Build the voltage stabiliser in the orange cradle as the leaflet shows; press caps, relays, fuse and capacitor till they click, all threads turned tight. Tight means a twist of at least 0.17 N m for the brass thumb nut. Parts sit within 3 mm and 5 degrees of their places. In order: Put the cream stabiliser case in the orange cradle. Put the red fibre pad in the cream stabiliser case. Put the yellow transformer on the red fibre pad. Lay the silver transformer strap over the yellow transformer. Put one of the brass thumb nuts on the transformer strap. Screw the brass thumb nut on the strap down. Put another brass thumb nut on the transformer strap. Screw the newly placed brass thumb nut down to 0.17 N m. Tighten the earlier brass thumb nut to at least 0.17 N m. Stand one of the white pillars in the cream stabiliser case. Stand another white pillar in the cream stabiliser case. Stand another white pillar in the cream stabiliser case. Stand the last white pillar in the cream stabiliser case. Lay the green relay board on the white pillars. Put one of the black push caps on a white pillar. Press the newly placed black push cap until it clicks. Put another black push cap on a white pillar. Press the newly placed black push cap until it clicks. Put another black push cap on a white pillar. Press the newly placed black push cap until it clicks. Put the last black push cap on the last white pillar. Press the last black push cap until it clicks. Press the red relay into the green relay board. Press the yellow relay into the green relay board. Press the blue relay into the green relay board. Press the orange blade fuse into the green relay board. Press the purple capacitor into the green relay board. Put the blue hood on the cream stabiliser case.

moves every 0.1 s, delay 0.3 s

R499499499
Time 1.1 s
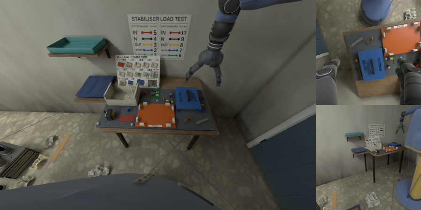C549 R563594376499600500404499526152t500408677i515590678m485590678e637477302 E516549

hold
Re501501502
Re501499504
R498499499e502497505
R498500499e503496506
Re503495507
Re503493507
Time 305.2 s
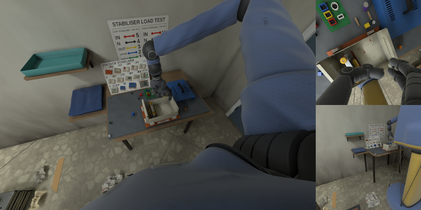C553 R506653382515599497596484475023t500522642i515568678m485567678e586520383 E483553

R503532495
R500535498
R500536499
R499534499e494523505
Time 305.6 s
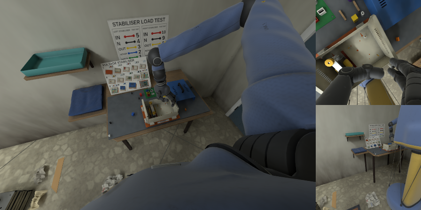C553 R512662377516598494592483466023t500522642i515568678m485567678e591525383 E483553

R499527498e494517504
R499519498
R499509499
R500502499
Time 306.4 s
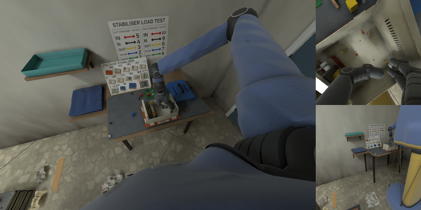C553 R512682377516598494592482466023t500522642i515568678m485567678e587540386 E483553

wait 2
R499500499
R499502499500501501500
R499503499
R499503499
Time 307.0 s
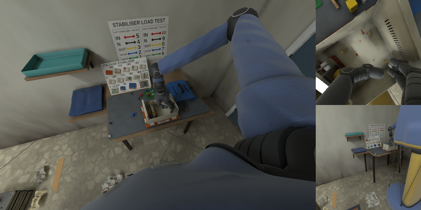C553 R512682377516598494592483466023t500522642i515568678m485567678e587540386 E483553

R499502498
R499502498
hold
R499501499
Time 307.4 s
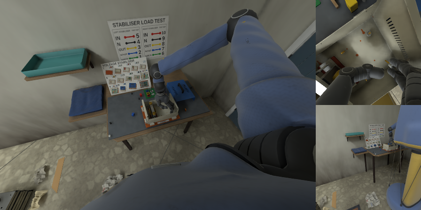C553 R512684377515599494592483465023t500522642i515568678m485567678e588541386 E483553

R499501499
R500503499
R500504499
R499504499
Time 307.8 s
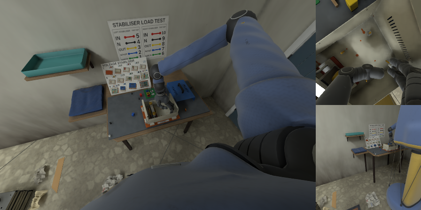C553 R512685377515599494592483465023t500522642i515568678m485567678e588542386 E483553

R499503498
R499504498
R499504499
R499504499
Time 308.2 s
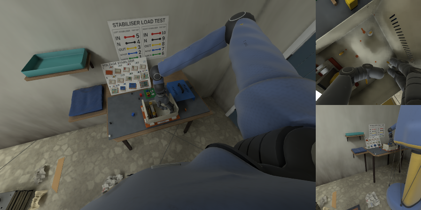C553 R512687377515599494592483465023t500522642i515568678m485567678e587543386 E483553

R500504499t500500498
R500504499
R499504499t500500499
R499504499t500500501
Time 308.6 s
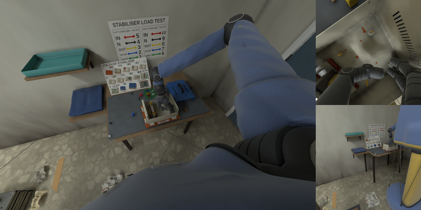C553 R512689377516599494592483465023t500522642i515568678m485567678e587545387 E483553

R500503499
Rt500500502
hold
hold
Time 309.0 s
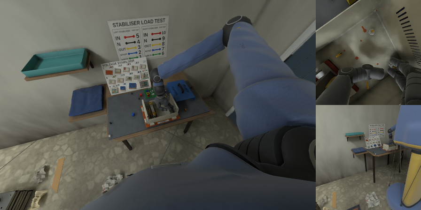C553 R512692377516599494592483465023t500522641i515568678m485567678e586546387 E483553

hold
R494499501
R489497502
R490488502
R494478501t500499498
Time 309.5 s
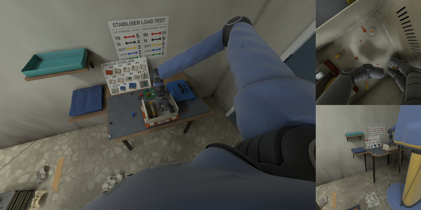C553 R512692377516599494592483465023t500522642i515568678m485567678e586547387 E483553

R498463499e507474497
R500461498t500500499e508473496
R499476499t500500501e506486497
Rt500500502
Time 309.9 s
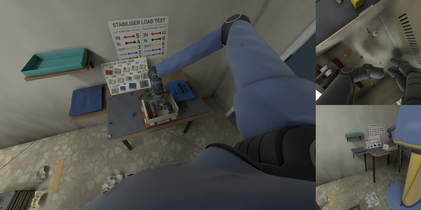C553 R509687378515599494592483465023t500522642i515569678m485567678e585544387 E483553

R499499500t500500501
R499498500t500500497
Rt500500497
R500498498t500500497
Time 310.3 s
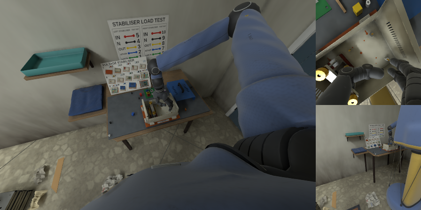C553 R508676378515599494592484465024t500522642i515569678m485567678e586536386 E483553

R500489499
R499477499e504485498
R499468501t500500501e506479497
R500464503500501500500e508478495
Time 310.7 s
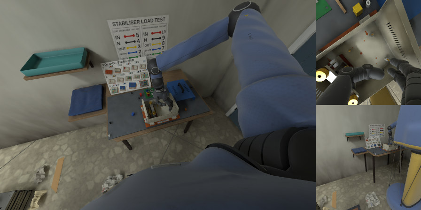C553 R508676378515599494592483465023t500522639i515569678m485567678e586536386 E483553

R501467509500502500500t500500502
R501470517500503500500t500500502
R502479529500505500500t500500502
R503488540500507500500t500500501
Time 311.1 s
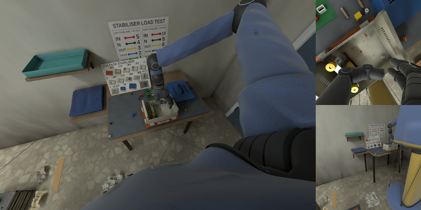C553 R508667379515599494592484464023t500522639i515569678m485567678e589530385 E483553

R503495549501508501500t500500498e503500499
R503498552501508501500e501500500
R504498554502509501500
R504498554502509501500
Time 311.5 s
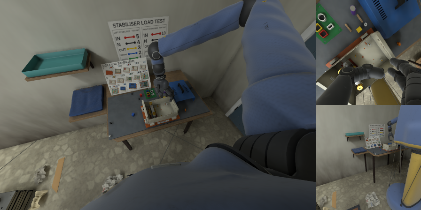C553 R510658391514599493589484458023t500522642i515569678m485567678e592525383 E483553

R504498550502508501500
R503500542502507501500
R502505531502505500500t500500501
R500512520502503500500t500500502
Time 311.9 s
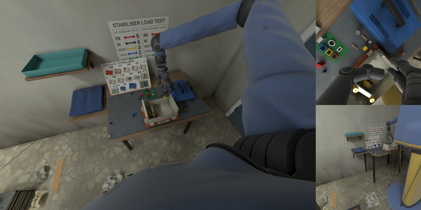C553 R511657414511599492583486447023t500522639i515569678m485567678e591526383 E483553

R499522510502502500500t500500502e493513504
R500530503t500500502
R500535499t500500501
R499536498t500500498
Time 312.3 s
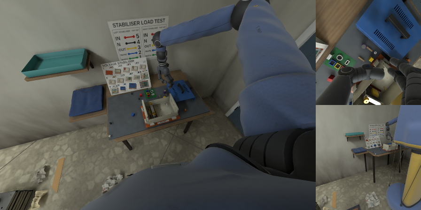C553 R513660428510599492579487440023t500522640i515569678m485567678e588529384 E483553

R499535498
R499533499t500500497
R499528499
R499520498
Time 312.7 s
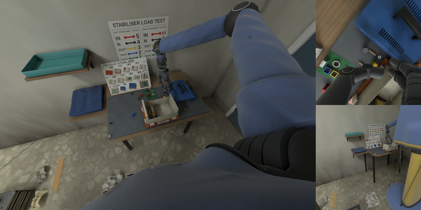C553 R513675430510599492578487439023t500522641i515569678m485567678e585537386 E483553

R500510499t500500501
R500503498
Rt500500502
Rt500500502
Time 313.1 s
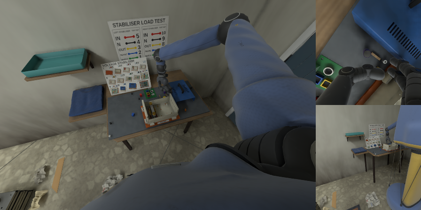C553 R513687429510599493578487439023t500522638i515569678m485567678e582545387 E483553

Rt500500502
R499499499
Rt500500498
Rt500499497
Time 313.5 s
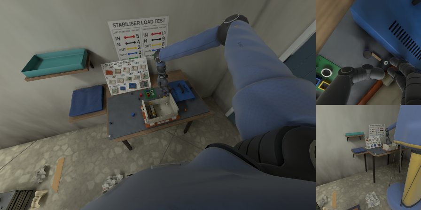C553 R513688429510599493579488439023t500522640i515569678m485567678e583545387 E483553

hold
hold
hold
R497502501t500500501
R495506502
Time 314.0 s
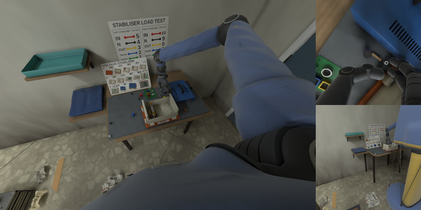C553 R513688429510599493579488439024t500521639i515569678m485567678e583546387 E483553

R495508502499500501500t500501502e490507502
R497507501
R499507500t500500502
R500507498t500500501
R500506498t500500498
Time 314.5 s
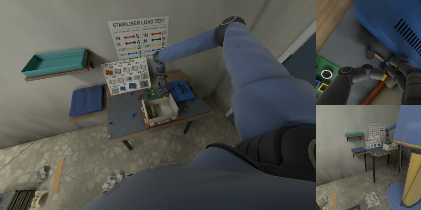C553 R512691430510599492579488439024t500521640i515569678m485567678e580547388 E483553

R499506498
R500506498501500500500
Ri500498501
Ri500497501m500502500
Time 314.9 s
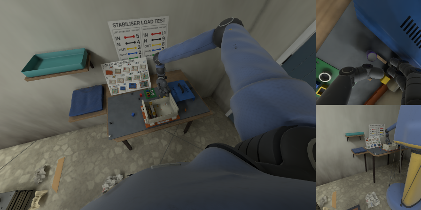C553 R511694431509599492579488439023t500522641i515569677m485566678e579548388 E483553

Rm500503500
R500500498t500500501i500497500m500504500
R500496498t500500502
R500492499
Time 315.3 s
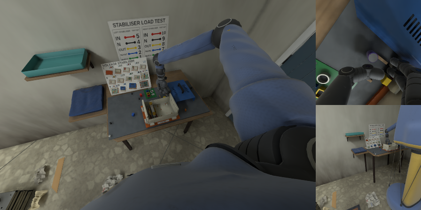C553 R511695431510599492579487440023t500522639i515570677m485565678e578549389 E483553

R500492499t500500502m500501499
Rt500500501i500500501
Rt500500498m500499500
hold
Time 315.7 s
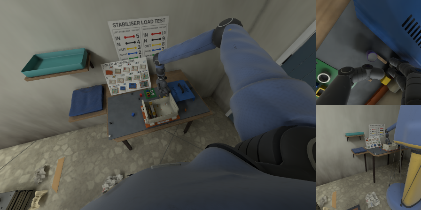C553 R511694431510599492579488439023t500522641i515568677m485568678e579548388 E483553

hold
R500500499i500500499
R500501498
hold
